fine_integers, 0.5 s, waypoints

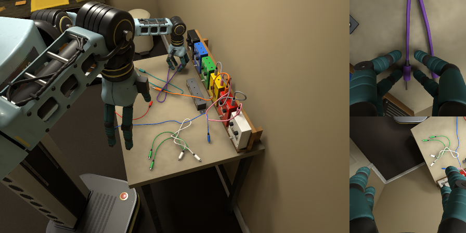R 411 -31 445, 0 0 -100, 0 100 0, 112, tips 19 -66 131, 19 66 131, -19 66 131, -19 -66 131. L 354 630 25, -1 -5 -100, -98 20 0, 18, tips 18 17 131, 19 -17 131, -19 -17 131, -19 17 131. Base. Camera 604 -349 888, -17 60 -78, 97 23 -4
41118,-3052,44489,-5,-31397,29,11170,1861,-6586,13115,1857,6571,13121,-1857,6571,13121,-1857,-6570,13121,35390,62985,2534,19593,-24103,474,1775,1833,1701,13112,1857,-1694,13074,-1857,-1656,13093,-1857,1724,13068,0,0,0

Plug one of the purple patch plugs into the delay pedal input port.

41049,-3100,44508,-7,-31399,24,11170,1861,-6583,13116,1857,6567,13123,-1857,6567,13123,-1857,-6567,13123,35443,62973,1508,19463,-24211,466,1236,1833,1201,13112,1857,-1294,13074,-1857,-1155,13092,-1857,1324,13068,-2,14,-2
